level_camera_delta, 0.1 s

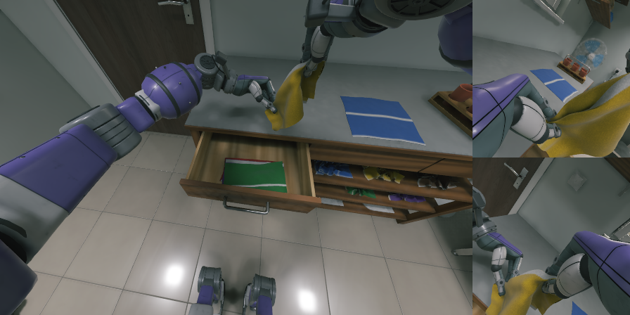R 149 168 340, 8 96 26, -5 -25 97, 0, tips 15 39 125, 22 50 126, 6 49 126, -13 47 122. L 117 303 384, 62 44 -65, -72 0 -69, 0, tips 15 -37 125, 22 -50 126, 2 -49 125, -13 -47 121. Base. Head 8 56. Camera 1225, 0 83 56, 100 0 0

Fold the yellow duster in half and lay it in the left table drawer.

R502502499t504535482i496479489m499488493r500500500 L497500500501499502501t504465483i498521490m503510495r500500501 E500499
